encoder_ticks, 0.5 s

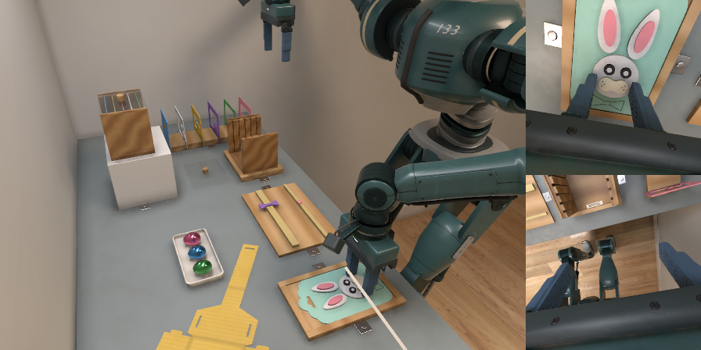R joints -28 133 44 111 -53 83 -135, 389 -245 304, 0 0 -100, 0 -100 0, 110. L joints 87 59 -107 98 -95 71 -139, 457 316 26, 1 0 -100, 1 -100 0, 42. Torso joints 372. Base. Camera 803 723 575, -30 -79 -53, -93 36 -1
1728,3560,2548,3314,1447,2997,516,110,3039,2718,832,3166,969,2852,464,42,372,0,0,2048

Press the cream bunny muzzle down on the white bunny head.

1728,3560,2549,3314,1447,2997,516,110,3046,2722,837,3171,973,2861,465,42,372,0,0,2048
